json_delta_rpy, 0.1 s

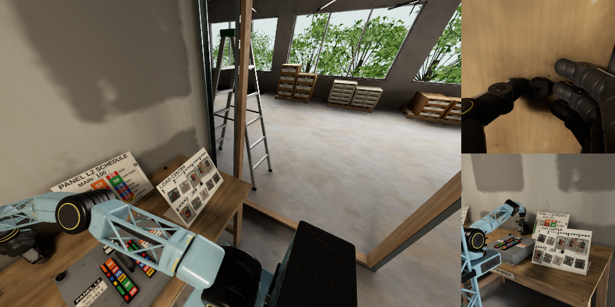R 929 335 23, 0 0 -100, 100 1 0, 36, tips 0 -30 176, 30 28 178, 0 29 178, -30 28 178. Base. Camera -13 129 836, 44 -70 -56, -84 -53 0

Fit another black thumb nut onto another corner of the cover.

{"arm": {"position": {"x": -0.4, "y": -0.1, "z": 1.1}, "grip": 0.12, "thumb": {"thumb_x": 0.0, "thumb_y": 4.4, "thumb_z": 0.0}, "index": {"index_x": 0.0, "index_y": -4.3, "index_z": 0.0}, "middle": {"middle_x": 0.0, "middle_y": -2.9, "middle_z": 0.1}, "ring": {"ring_x": 0.0, "ring_y": -3.3, "ring_z": 0.0}}}
